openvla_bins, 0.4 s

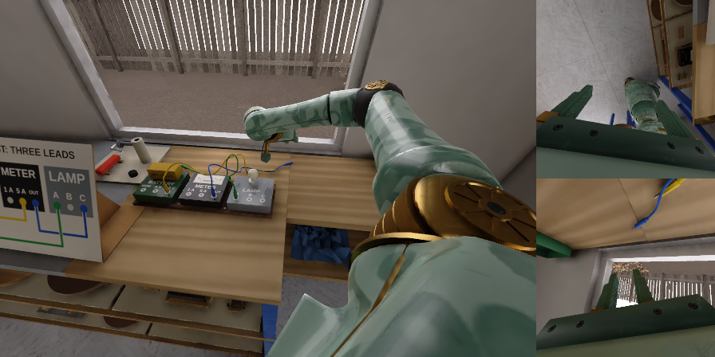R 82 -139 747, 52 5 85, -85 -3 52, 26. L -505 195 61, 5 78 62, 62 -51 59, 110. Base. Head -52 41. Camera 520, 0 -76 -65

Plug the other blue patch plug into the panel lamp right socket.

134 133 143 122 135 185 61 128 128 128 128 128 128 255 128 128 128 128 128
